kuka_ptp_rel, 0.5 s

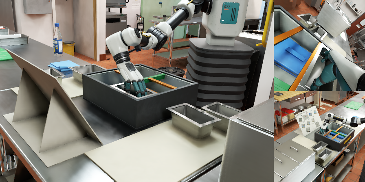R joints 42 40 58 60 -87 -59, 529 -492 988, -3 -2 -100, 74 67 -4, 96, tips 12 -7 124, 24 118 119, 4 91 125, -14 119 118, -19 34 62. Torso joints 447. Base. Camera 1556 -498 1395, -94 2 -35, 0 100 4

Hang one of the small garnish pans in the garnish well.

PTP_REL {A1 0.04, A2 -0.08, A3 -0.49, A4 -0.04, A5 0.23, A6 -0.37}
GRIP(90.7)
SET_thumb({thumb_x 0.1, thumb_y 31.3, thumb_z 14.2})
SET_index({index_x -3.7, index_y -18.0, index_z 10.1})
SET_ring({ring_x 6.1, ring_y -26.9, ring_z 14.9})
